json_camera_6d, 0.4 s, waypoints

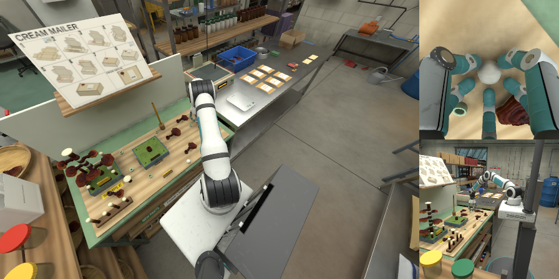R -95 -165 1140, 0 58 81, 51 70 -50, 41, tips 0 -30 146, 29 -9 146, 17 23 146, -16 22 146, -27 -9 146. Base. Camera 857, 0 -58 -81
{"arm": {"position": [-0.095, -0.165, 1.140], "rotation": [0.862, -0.413, 0.292, 0.506, 0.702, -0.501], "gripper": 0.041, "thumb": [0.000, -0.030, 0.146], "index": [0.029, -0.009, 0.146], "middle": [0.017, 0.023, 0.146], "ring": [-0.016, 0.022, 0.146], "little": [-0.027, -0.009, 0.146]}, "base": [0.000, 0.000, 0.000]}

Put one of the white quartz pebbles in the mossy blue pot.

{"arm": {"position": [-0.095, -0.154, 1.151], "rotation": [0.867, -0.406, 0.289, 0.498, 0.705, -0.505], "gripper": 0.023, "thumb": [0.000, -0.020, 0.143], "index": [0.016, -0.005, 0.142], "middle": [0.010, 0.014, 0.142], "ring": [-0.010, 0.014, 0.142], "little": [-0.017, -0.005, 0.142]}, "base": [0.000, 0.000, 0.000]}
